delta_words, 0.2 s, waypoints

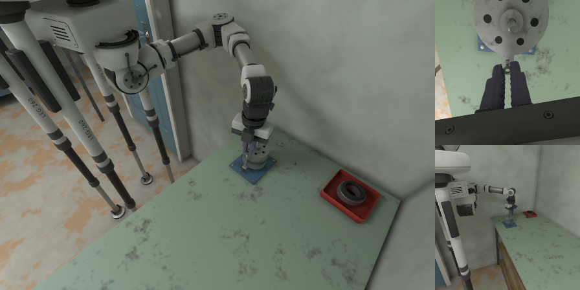R 106 496 433, 1 100 0, 89 -1 -46, 9. Base. Camera 624, 1 74 68, 100 -1 0

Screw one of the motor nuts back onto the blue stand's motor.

R down 5 tipaway 0 close 3 B500500500
